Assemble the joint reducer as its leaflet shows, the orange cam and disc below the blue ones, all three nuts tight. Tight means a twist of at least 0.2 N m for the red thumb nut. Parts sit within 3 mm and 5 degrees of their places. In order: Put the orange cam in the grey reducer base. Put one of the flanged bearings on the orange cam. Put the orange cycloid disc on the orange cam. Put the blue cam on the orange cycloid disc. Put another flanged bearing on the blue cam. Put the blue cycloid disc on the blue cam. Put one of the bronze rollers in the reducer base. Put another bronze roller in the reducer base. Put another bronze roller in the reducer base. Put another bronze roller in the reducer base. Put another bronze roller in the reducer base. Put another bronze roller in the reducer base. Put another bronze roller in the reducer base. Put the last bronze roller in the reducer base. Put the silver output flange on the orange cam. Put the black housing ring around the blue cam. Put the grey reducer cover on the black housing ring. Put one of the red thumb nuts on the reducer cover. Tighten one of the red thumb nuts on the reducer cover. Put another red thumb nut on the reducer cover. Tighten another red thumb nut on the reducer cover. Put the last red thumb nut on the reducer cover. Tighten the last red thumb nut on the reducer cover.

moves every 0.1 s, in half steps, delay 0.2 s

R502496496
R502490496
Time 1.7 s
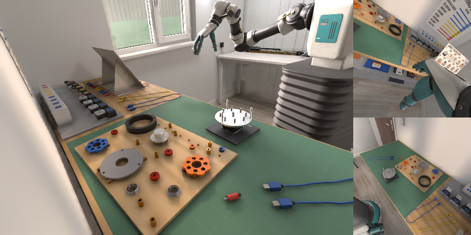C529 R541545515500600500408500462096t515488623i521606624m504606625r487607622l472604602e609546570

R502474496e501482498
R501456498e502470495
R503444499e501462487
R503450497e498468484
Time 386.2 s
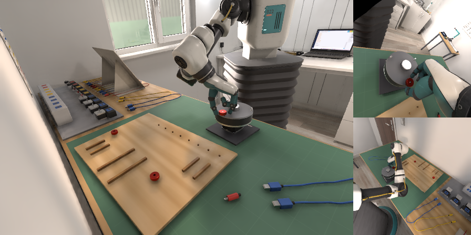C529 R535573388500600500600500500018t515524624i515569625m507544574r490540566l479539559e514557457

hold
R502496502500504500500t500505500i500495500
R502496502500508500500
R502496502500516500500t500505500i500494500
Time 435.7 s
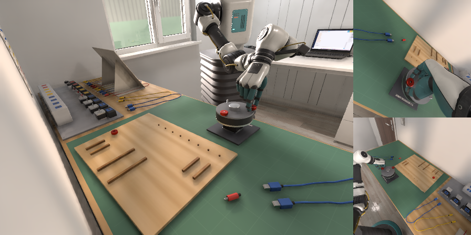C529 R560573392500600500439500421016t514525624i515569626m506544566r490541559l478541553e568559484

R502496502500392500500m500500502r500500504l500500502
R502496502500390500500m500500502r500500502
R502496502500392500500r500500502
R502496502500390498500m500500502l500500502
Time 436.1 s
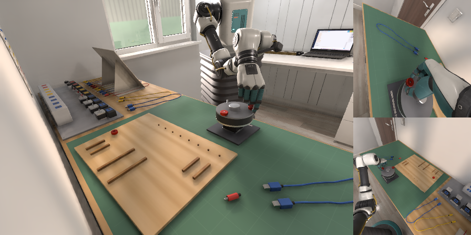C529 R560573392499600500511500401017t515524624i515569626m506544570r490540564l478540557e555563484

R502496502500390498500m500500502
R502496502502392498500m500500502l501500501
R502494502502394498500m500500502l501499501
R501494504502394498500
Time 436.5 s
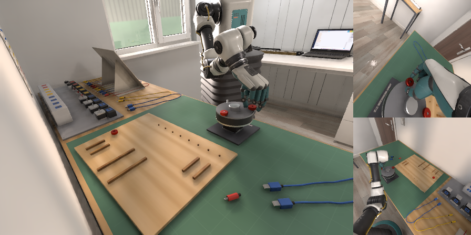C529 R560573392499600500583501444017t515525624i515569626m507543573r490541566l478540559e541557475

R501494504500408498500
R501494504500428498500
R502494502500440498500
R502496502500446500500
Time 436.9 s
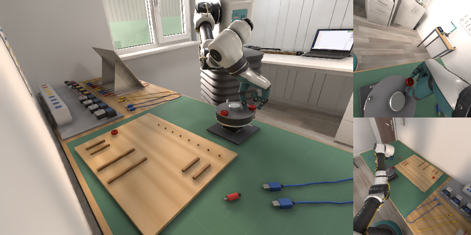C529 R560573392500600499600500500017t515525624i515569626m507543574r490541566l479539560e541541464

R501496504500460500500
hold
R501494504
hold
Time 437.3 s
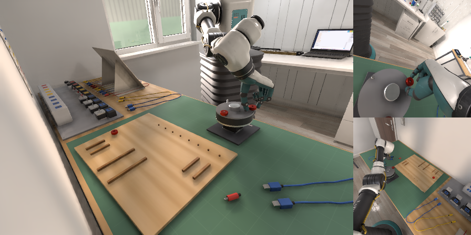C529 R561573392500600500595500532017t515525624i515569626m507543574r490541566l479539560e544528459

hold
R501498504500502500500t500504500i500494500
R501498504500508500500
R502498502500520500500t500504500i500494500
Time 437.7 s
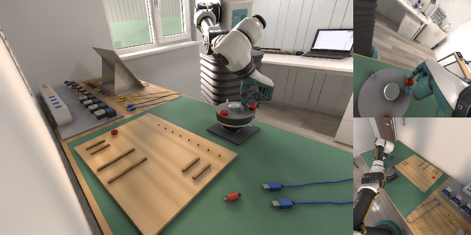C529 R561573392500600500595500532016t515525624i515568626m507543574r490541566l479539560e544529459

R502498502500532502500t500504500i500499499
R499496504500550502500t500502500i500495499
R499496504500566500500t501506498i501490497m500500498r500500499l500500499
R501498504500580500500t502510497i502485496m500500497r500500497l501500497
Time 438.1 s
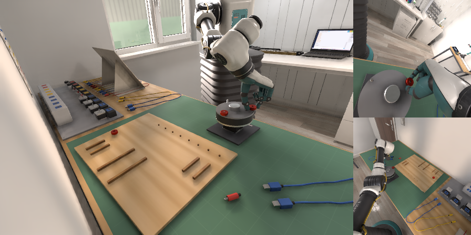C529 R561573392500600500599500516012t515528624i515566626m507543574r490541566l479539560e542538463

R502498502500592500500t502511497i503485496m500500497
R502498502500604500500t502511497m500500497r500500497
R501496504500610500500i502486496m500500497r500500497l501500497
R501496504500614500500m500500497
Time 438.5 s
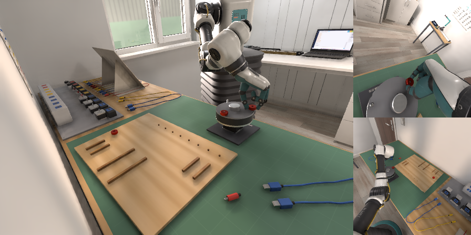C529 R560573392500600500591500458010t515529624i516564626m507544571r490540563l479539557e540555474

R504498503500614500500m500500497r500500497
R504496503500614502500m500500497r500500497l500500498
R504496503500612502500
R504498503502614502500t503512497m500500497r500501497l500501498
